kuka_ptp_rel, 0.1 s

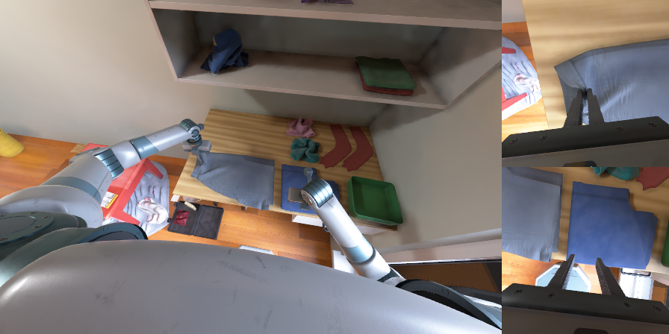R joints 7 22 -39 128 12 -107 46, 422 -147 922, 26 0 -97, 0 -100 0, 50. L joints 43 44 -64 79 59 -75 37, 595 367 850, 0 0 -100, 8 -100 0, 10. Torso joints 931. Base. Head 10 58. Camera 123 13 1642, 52 9 -85, 17 -98 0

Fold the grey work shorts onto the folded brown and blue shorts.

L: PTP_REL {A1 -0.27, A2 0.06, A3 0.15, A4 -1.05, A5 0.23, A6 0.63, A7 -0.81}
L: GRIP(5.1)
